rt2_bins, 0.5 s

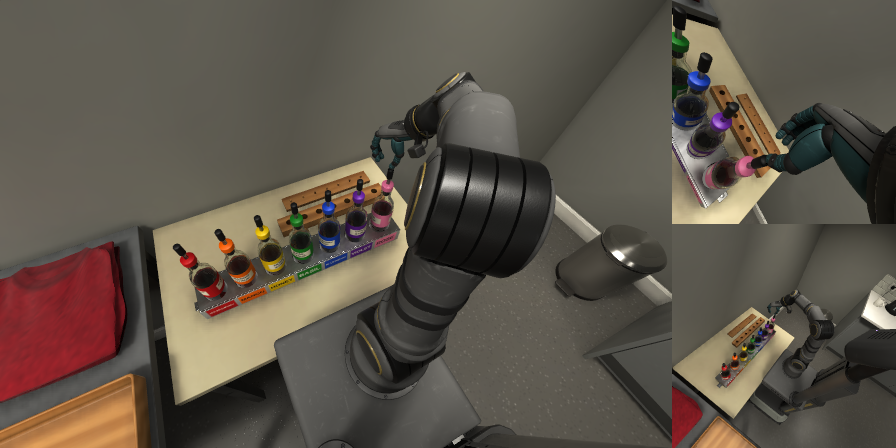R 393 -179 279, -1 0 -100, 94 34 -1, 24, tips 13 21 104, 18 57 105, 4 57 105. Base. Camera 2 129 734, 51 -24 -83, -43 -90 0

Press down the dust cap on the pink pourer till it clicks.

0 128 128 140 128 128 128 111 127 117 128 128 137 128 128 138 128 128 128 128
